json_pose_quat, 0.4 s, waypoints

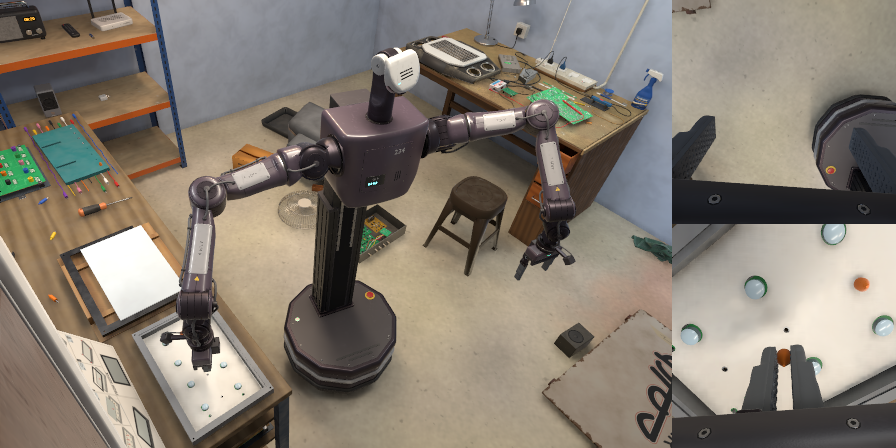R 339 -629 833, 0 1 -100, -97 26 0, 10. L 439 455 897, 0 0 -100, 0 -100 0, 110. Base. Camera 1080 -659 2069, -64 34 -69, 41 91 7
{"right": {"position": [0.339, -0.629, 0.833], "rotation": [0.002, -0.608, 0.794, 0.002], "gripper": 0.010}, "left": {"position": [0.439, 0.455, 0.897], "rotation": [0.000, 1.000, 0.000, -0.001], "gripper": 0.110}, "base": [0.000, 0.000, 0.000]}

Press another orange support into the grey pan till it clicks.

{"right": {"position": [0.335, -0.633, 0.821], "gripper": 0.000}}
